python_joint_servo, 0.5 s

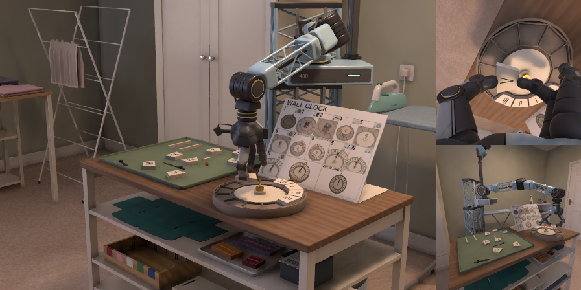R joints 2 81 -60 55 63 75 149, 855 -365 108, -5 2 -100, -95 32 5, 35, tips 0 -32 159, 30 107 171, 0 26 160, -30 114 166. Torso joints 628. Base. Camera 2712 -592 708, -96 7 -26, 7 100 0
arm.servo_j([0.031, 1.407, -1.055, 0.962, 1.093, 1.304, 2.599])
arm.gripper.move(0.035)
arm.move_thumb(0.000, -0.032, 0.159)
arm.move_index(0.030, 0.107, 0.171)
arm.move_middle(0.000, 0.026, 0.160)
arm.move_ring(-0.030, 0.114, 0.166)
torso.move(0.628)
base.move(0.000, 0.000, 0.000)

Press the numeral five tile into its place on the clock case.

arm.servo_j([0.147, 1.521, -1.028, 0.590, 1.071, 1.369, 2.808])
arm.gripper.move(0.021)
arm.move_thumb(0.000, -0.029, 0.157)
arm.move_middle(0.000, 0.021, 0.159)
torso.move(0.621)
